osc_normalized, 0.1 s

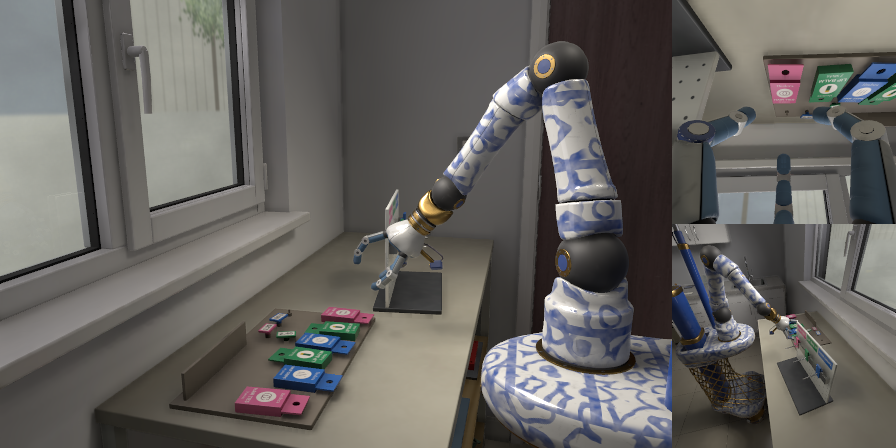R 490 -176 980, 66 4 -75, 35 87 35, 74, tips 0 -45 147, 39 22 147, -39 22 147. Base. Camera 174 983 1351, 32 -92 -21, -95 -33 -2

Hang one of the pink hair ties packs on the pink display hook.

[0.087, 0.013, -0.061, 0.003, -0.055, -0.015, -0.04, 0.000, 0.000, 0.000, 0.000, 0.000, 0.000, 0.000, 0.000, 0.000, 0.000, 0.000, 0.000]
